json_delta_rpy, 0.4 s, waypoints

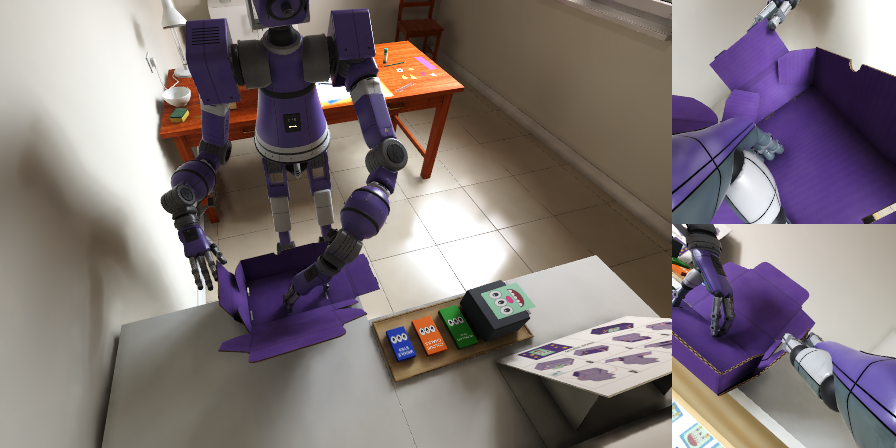R 402 -294 869, 33 10 -94, 90 26 34, 29, tips 55 104 74, 27 147 90, 4 149 108, -18 145 97. L 506 -34 815, 2 -2 -100, -17 98 -2, 96, tips 15 9 122, 21 -106 124, 4 -107 125, -13 -107 121. Base. Camera 979 -36 1644, -66 12 -75, 19 98 -1

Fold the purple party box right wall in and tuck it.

{"right": {"position": {"x": 1.1, "y": -0.2, "z": -0.7}, "rotation": {"roll": -0.1, "pitch": 0.0, "yaw": 0.1}, "grip": 0.69, "thumb": {"thumb_x": 4.3, "thumb_y": -78.6, "thumb_z": 44.9}, "index": {"index_x": -5.7, "index_y": -36.3, "index_z": 31.9}, "middle": {"middle_x": 0.0, "middle_y": -30.0, "middle_z": 15.4}, "ring": {"ring_x": 3.6, "ring_y": -21.5, "ring_z": 17.5}}, "left": {"position": {"x": -7.8, "y": 5.8, "z": -19.8}, "rotation": {"roll": 3.3, "pitch": 1.9, "yaw": -0.7}, "grip": 0.89, "thumb": {"thumb_x": 0.2, "thumb_y": -1.7, "thumb_z": 0.3}, "index": {"index_x": 0.0, "index_y": 0.0, "index_z": 0.1}, "middle": {"middle_x": 3.1, "middle_y": 11.6, "middle_z": 3.0}, "ring": {"ring_x": 0.1, "ring_y": 0.1, "ring_z": 0.0}}, "base": {"forward": 0.2, "left": 0.0, "turn_left": 0.0}}
